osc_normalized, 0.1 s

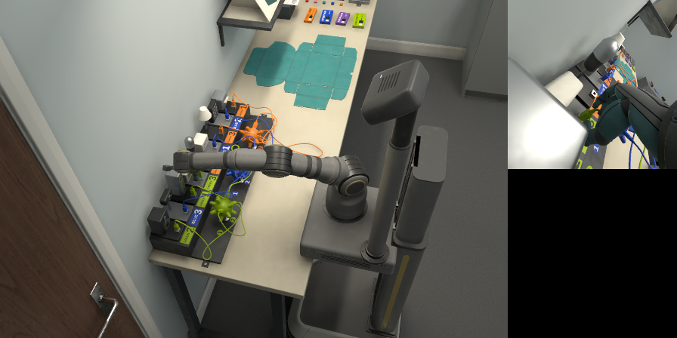R 577 3 115, 0 0 -100, -2 -100 0, 17, tips 14 19 91, 14 60 92, 6 37 64. Base. Camera -10 1020 1491, 23 -60 -77, -96 -28 -7

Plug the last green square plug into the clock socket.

[0.006, -0.001, 0.089, 0.000, 0.000, 0.000, 0.59, 0.000, 0.000, 0.000, 0.000, 0.000, 0.000, 0.000, 0.000, 0.000, 0.000, 0.000, 0.000]
